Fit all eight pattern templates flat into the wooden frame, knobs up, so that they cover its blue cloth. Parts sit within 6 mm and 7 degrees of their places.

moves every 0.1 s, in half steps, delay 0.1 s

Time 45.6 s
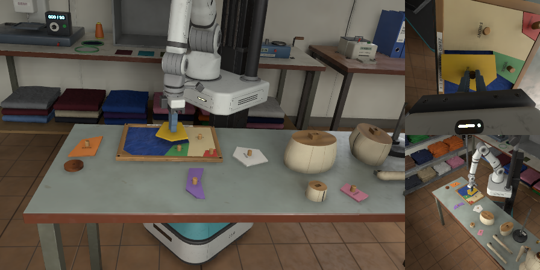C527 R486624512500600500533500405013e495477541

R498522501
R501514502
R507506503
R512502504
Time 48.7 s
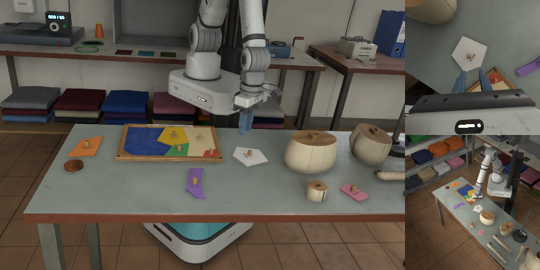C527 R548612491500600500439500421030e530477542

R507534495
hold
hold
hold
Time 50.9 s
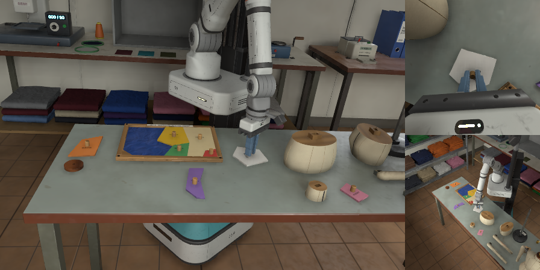C527 R552631490500600500434500425013e537489530

R480444502500512500500
R445448501499534498500
R412470500500554500500
R397484498502564499500
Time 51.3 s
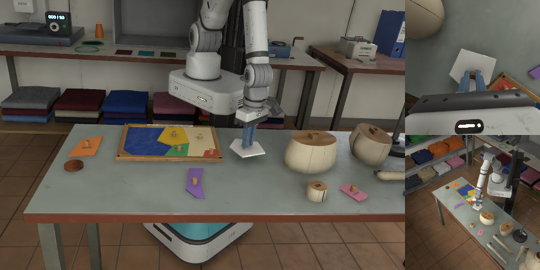C527 R547622491500600499425500434013e532483535

R395488500500566500500
R395492500501566502500
R395492500501566502500
R395490500499566503500
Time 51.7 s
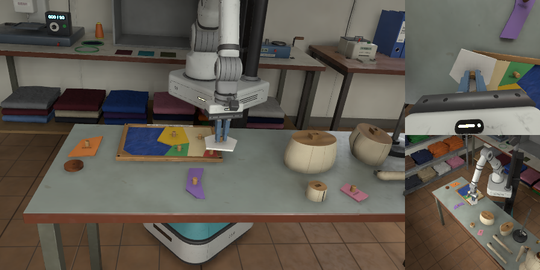C527 R524620490501600500403501476013e518479536

R395490500499566503500
R395492500500566500500
R394492498500566500500
R394490498501566502500
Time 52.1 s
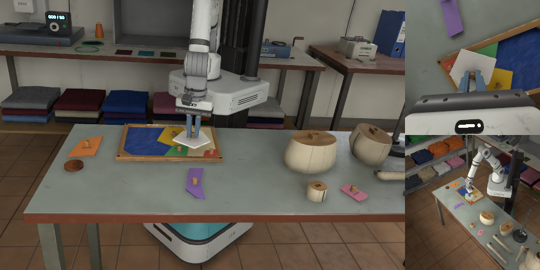C527 R501618491501600500403500526013e505478538

R397492498501564502500
R405504500499560503500
R420516500498552501500
R450532498500532500500
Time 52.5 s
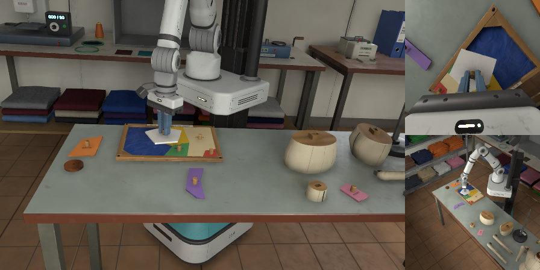C527 R478617491500600500426500568013e493479538

R477542499500514500500
R496530501
hold
hold
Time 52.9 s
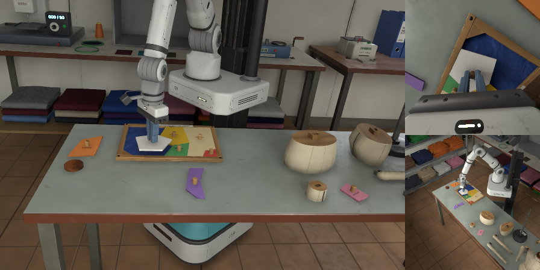C527 R471624490500600500438500578013e488484534

hold
R497512499
R496522501
R497522499
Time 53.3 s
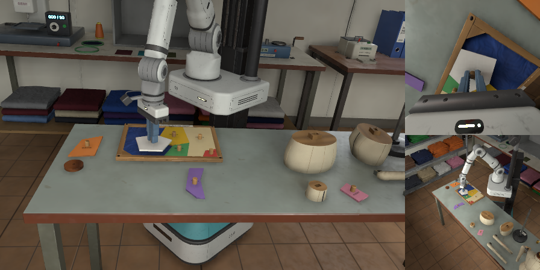C527 R471625491500600500438500578013e487485534

R500514500
R507506500
R513504498
R510504498
